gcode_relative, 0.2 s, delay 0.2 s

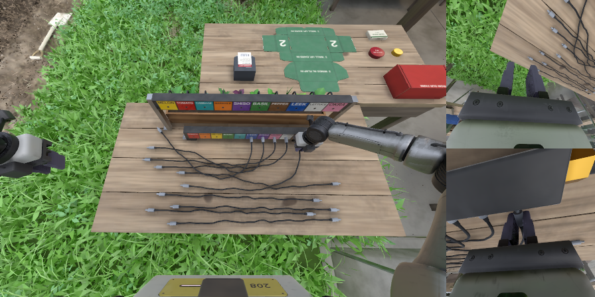R 490 -353 53, 0 0 -100, -1 -100 0, 12. L 329 450 333, 0 0 -100, 34 -94 0, 25. Base. Head 0 69. Camera 216 0 739, 36 0 -93, 0 -100 0

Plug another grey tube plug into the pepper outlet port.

T1 G91 G1 X10.7 Y-0.3 Z0.1 A0.0 B0.0 C0.0 S0.2
